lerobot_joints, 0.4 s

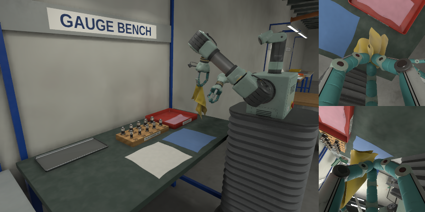R joints 82 62 -81 107 -74 71 14, 460 -181 1026, 0 75 -66, -100 0 0, 2, tips 0 -6 145, 9 6 147, -9 5 147. L joints 132 15 -107 98 -89 94 16, 457 18 1179, 18 0 -98, 84 -53 15, 5, tips 0 8 146, 9 -7 147, -10 -7 147. Torso joints 374. Base. Camera -192 1156 1372, 64 -72 -26, -75 -67 0
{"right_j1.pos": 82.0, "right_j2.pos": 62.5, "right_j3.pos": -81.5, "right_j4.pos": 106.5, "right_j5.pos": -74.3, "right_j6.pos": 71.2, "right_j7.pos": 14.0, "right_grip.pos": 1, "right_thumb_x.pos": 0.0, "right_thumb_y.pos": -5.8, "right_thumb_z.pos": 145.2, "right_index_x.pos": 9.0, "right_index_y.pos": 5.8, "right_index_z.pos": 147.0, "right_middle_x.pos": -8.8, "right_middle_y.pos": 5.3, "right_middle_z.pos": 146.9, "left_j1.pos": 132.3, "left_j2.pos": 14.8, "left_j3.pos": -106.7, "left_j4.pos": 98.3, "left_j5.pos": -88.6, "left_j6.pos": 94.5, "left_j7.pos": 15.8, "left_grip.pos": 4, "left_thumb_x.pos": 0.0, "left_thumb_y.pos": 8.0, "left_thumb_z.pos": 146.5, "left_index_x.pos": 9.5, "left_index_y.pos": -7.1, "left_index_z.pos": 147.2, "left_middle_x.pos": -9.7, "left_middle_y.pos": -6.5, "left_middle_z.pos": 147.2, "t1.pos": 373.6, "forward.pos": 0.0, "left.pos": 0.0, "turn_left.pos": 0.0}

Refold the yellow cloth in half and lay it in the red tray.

{"right_j1.pos": 80.8, "right_j2.pos": 63.1, "right_j3.pos": -80.4, "right_j4.pos": 108.0, "right_j5.pos": -72.4, "right_j6.pos": 69.1, "right_j7.pos": 14.3, "right_grip.pos": 0, "right_thumb_x.pos": 0.0, "right_thumb_y.pos": -4.2, "right_thumb_z.pos": 144.4, "right_index_x.pos": 9.0, "right_index_y.pos": 4.7, "right_index_z.pos": 146.4, "right_middle_x.pos": -8.0, "right_middle_y.pos": 4.3, "right_middle_z.pos": 146.9, "left_j1.pos": 132.3, "left_j2.pos": 14.9, "left_j3.pos": -106.4, "left_j4.pos": 98.5, "left_j5.pos": -88.9, "left_j6.pos": 94.5, "left_j7.pos": 1.4, "left_grip.pos": 0, "left_thumb_x.pos": 0.0, "left_thumb_y.pos": 4.3, "left_thumb_z.pos": 144.7, "left_index_x.pos": 9.0, "left_index_y.pos": -5.0, "left_index_z.pos": 146.8, "left_middle_x.pos": -8.0, "left_middle_y.pos": -5.0, "left_middle_z.pos": 146.9, "t1.pos": 373.6, "forward.pos": 0.0, "left.pos": 0.0, "turn_left.pos": 0.0}
